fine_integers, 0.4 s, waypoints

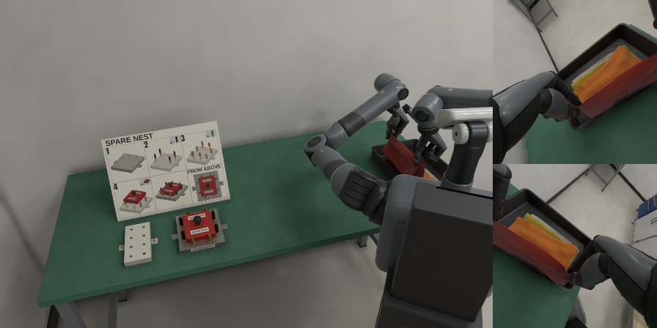R 443 69 978, -17 25 -95, 58 -76 -30, 0, tips 15 33 124, 23 46 123, 6 44 66, -13 42 59. L 597 188 965, -20 23 -95, -59 75 30, 0, tips 13 -41 124, 24 -52 125, 6 -45 63, -14 -43 56. Base. Camera -802 129 1778, 73 36 -58, 41 -91 -6
44300,6947,97847,-26932,-9071,1135,0,1460,3331,12441,2339,4596,12325,560,4408,6613,-1341,4183,5910,59683,18778,96471,9847,-28254,-4312,0,1301,-4092,12366,2390,-5207,12531,560,-4529,6319,-1353,-4252,5614,0,0,0

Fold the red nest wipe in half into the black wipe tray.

44282,6947,97591,-26893,-9068,1120,0,1725,4424,12142,2249,4128,12087,560,4410,6603,-1343,4181,5921,59705,18803,96159,9852,-28276,-4375,0,1792,-5525,11824,2245,-3709,11903,560,-4479,6353,-1340,-4238,5645,2,0,2
